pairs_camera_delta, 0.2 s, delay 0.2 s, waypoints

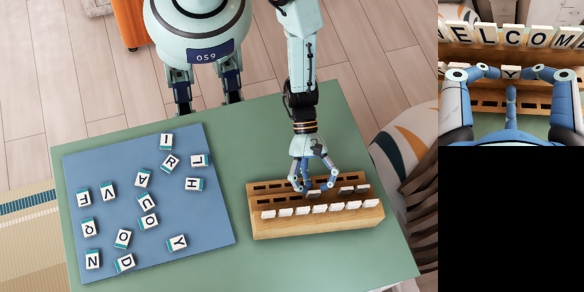R 238 114 1283, 12 99 10, -91 7 42, 33, tips 0 -28 133, 22 14 133, -16 10 130. Base. Camera 1291, 0 -41 -91

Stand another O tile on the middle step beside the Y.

position x=+0 y=+0 z=-1 rotation rx=-0.6 ry=+0.6 rz=-0.1 grip=+10 thumb thumb_x=+0 thumb_y=-3 thumb_z=+0 index index_x=+3 index_y=+2 index_z=+0 middle middle_x=-8 middle_y=+5 middle_z=+2 | base forward=+0 left=+0 turn_left=+0.0
